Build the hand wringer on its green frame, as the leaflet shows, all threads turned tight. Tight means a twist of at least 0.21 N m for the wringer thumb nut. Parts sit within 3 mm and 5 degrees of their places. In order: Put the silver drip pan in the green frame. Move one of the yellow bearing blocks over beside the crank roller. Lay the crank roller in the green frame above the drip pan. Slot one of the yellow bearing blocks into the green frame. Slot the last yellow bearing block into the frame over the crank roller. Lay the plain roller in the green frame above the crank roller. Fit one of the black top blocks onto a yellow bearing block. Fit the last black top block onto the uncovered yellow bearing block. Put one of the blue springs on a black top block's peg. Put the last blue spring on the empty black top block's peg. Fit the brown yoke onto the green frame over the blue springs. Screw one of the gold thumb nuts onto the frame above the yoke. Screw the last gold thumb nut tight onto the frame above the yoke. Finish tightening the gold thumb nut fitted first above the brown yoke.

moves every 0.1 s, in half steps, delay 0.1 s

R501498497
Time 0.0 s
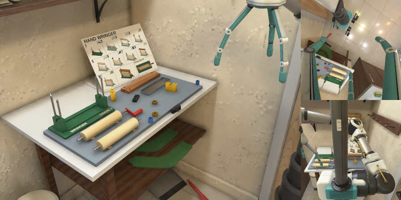C529 R566569418500600500435500424175t500404700i583548700m417548700e583520502

B502502500
B506508500
B513516501
B519524502
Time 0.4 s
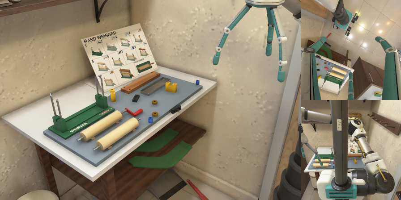C529 R565569418500600499435499424175t500404700i583548700m417548700e581520502

B525531502
B529537502
B534542502
B537546502
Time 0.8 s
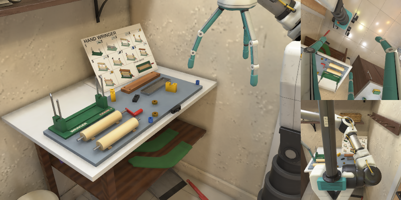C529 R545569413500600500435500424175t500404700i583548700m417548700e564520497

B540548502
B542550503
B542552503
B541552503
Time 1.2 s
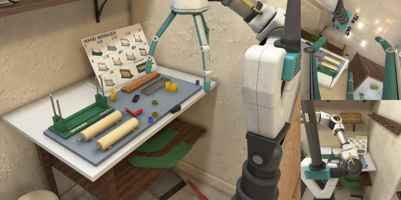C529 R521569408500600500436500423175t500404700i583548700m417548700e536520492

B540550503
B539547503
B535543502
B531538502
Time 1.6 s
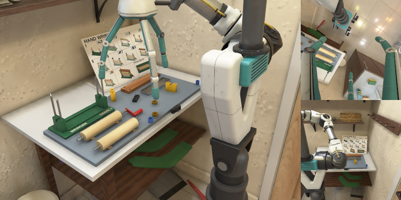C529 R493569402500600500436500423175t500404700i583548700m417548700e508520487

B526532502
B521525502
B515518501
B509511500
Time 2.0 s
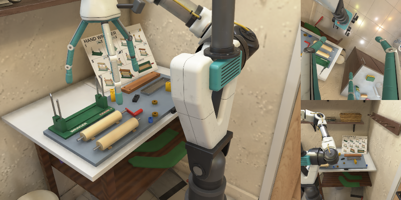C529 R474569398500600500437500422175t500404700i583548700m417548700e489520483

hold
hold
hold
R503494501
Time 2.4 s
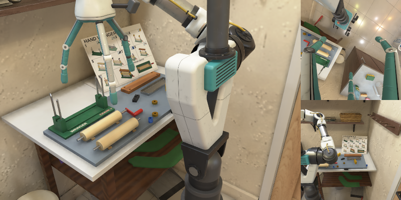C529 R471569397500600500437500422175t500404700i583548700m417548700e486520483

R499486496e490504491
R500474494e486498492
R502460493e486488492
R503448497e492474495
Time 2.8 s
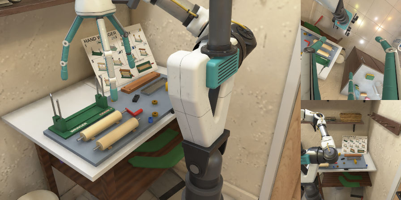C529 R471566397500600500437500422175t500404700i583548700m417548700e485520482

R503436497e495466493
R502430499e497460493
R502436499e498458494
R501442497e499456496
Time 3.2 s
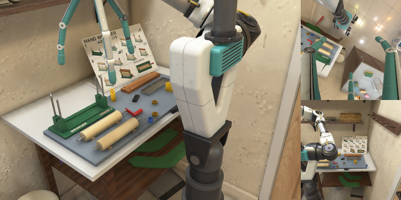C529 R471555397500600499437500422175t500404700i583548700m417548700e484515480

R499442498e499454496
R499440498e499454498
R500444500e499456498
R502450499e497458499
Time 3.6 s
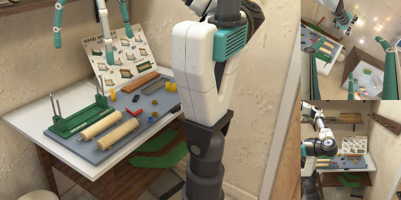C529 R471547397500600500437500422175t500404700i583548700m417548700e484507479

R502446499e497456499
R502444499e497454499
R502444499e497454499
R501446497e497456499
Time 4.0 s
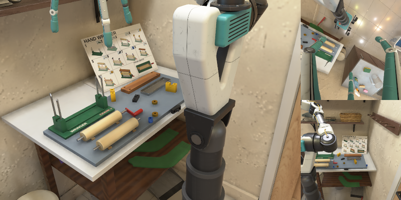C529 R471537398500600500437500422175t500404700i583548700m417548700e483499479

R501446497e497456499
R501448497e496458500
R502446499e496456500
R502450499e494458500
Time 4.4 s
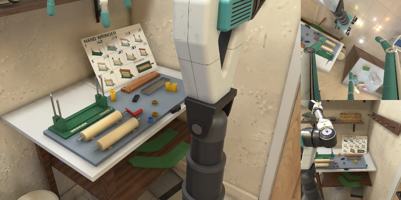C529 R471528397500600499437500422175t500404700i583548700m417548700e483492478

R502458499e494462500
R503470497e494476500
Re494490500
R501492497
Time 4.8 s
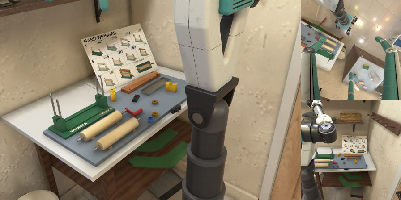C529 R471522398500600500437500422175t500404700i583548700m417548700e482485478

hold
hold
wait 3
R500498500496502500500
R497500503490504497500e501512525
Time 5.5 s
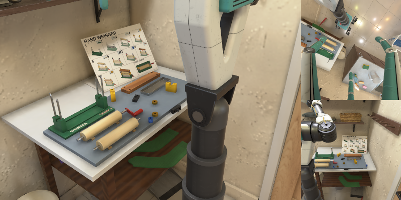C529 R471521398500600500437500422175t500404700i583548700m417548700e481485478

R494502507485506495500e504514539
R491504510480508493500e507518551
R490504512473510491500e507526564
R488504513468512489500e510534576
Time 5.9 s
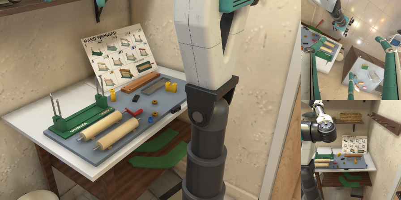C529 R470522398502600492435496424175t500404700i583548700m417548700e482487483

R486504518463516486500e514542587
R483506522457520484500e519552593
R480506525452522482500e527562603
R477506528449526479500e536570610
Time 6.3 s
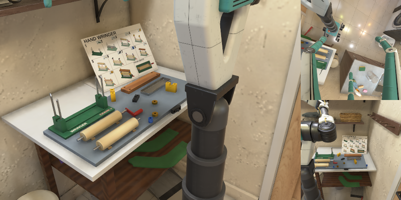C529 R468522400508596472428486432175t500404700i583548700m417548700e484493497

R472504534446530478500e546576615
R470504539443536475500e559584619
R464506546441540474500e569594617
R459506554437546471500e580602613
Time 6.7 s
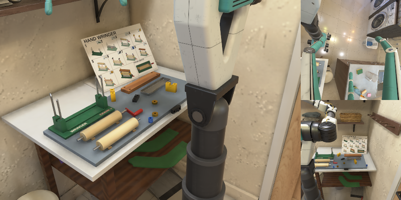C529 R463523403512581443416478451175t500404700i583548700m417548700e491505515

R452508564437550469500e595606613
R447514574438554466500e606606603
R441522587437558464500e623604596
R436534602437564460500e634604586
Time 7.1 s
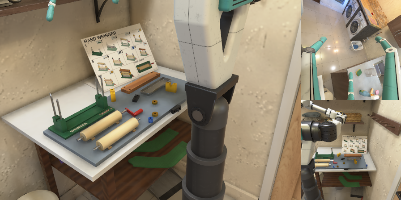C529 R455522412503553415403482485175t500404700i583548700m417548700e506522534

R433544616439568457500e644602573
R436562630442570456500e652594561
R441580643446574454500e661584550
R447600653452576452500e667572539
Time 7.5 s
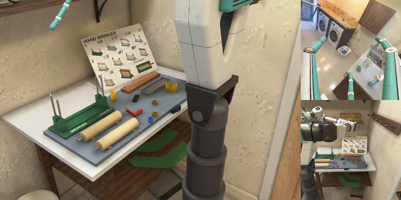C529 R443527431478523405403508525175t500404700i583548700m417548700e529538547

R460618663455576449500e669560527
R477634668458576447500e667548515
R496650669463576448500e665536505
R516660665467576448500e661522496
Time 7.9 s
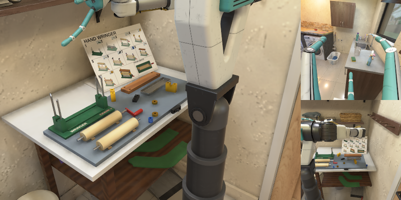C529 R433541455447510416425540552175t500404700i583548700m417548700e556549553

R538668659473574446500e652510489
R558670651477570447500e644498483
R575668640480564448500e631488479
R589660626483560451500
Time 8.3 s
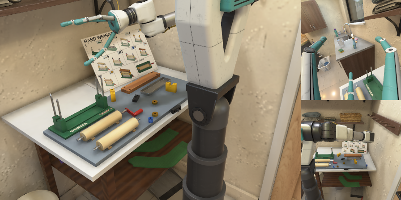C529 R434569485420517443468568565175t500404700i583548700m417548700e581552552

R598648610487554454500
R603634595490550457500
R603616578493542460500e581468477
R598600565495536464500
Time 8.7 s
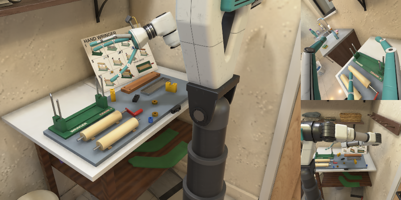C529 R449597509412536470511578561175t500404700i583548700m417548700e600548548

R588582550494530468500
R575564538496524474500
R557546525497518482500
R538528515499512487500
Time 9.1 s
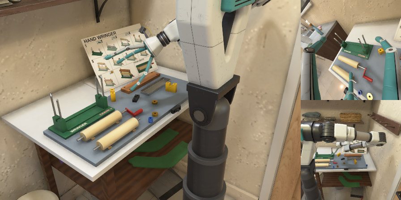C529 R465615521416553486539576553175t500404700i583548700m417548700e609544545

hold
hold
hold
hold
